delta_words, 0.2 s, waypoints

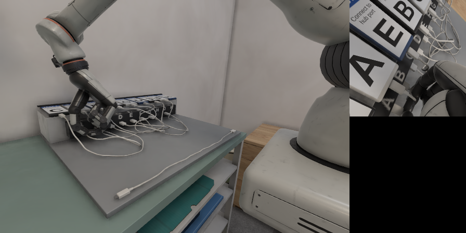R -262 211 485, -18 92 -35, 74 36 57, 0, tips 23 58 156, 28 75 158, 9 64 89, -14 62 79, -31 60 72. Base. Camera 254, 1 27 96, 100 -5 0

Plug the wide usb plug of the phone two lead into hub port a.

R left 7 away 7 tipleft 1t503517490i502484490m501500500r500500499l500500500 B500500500
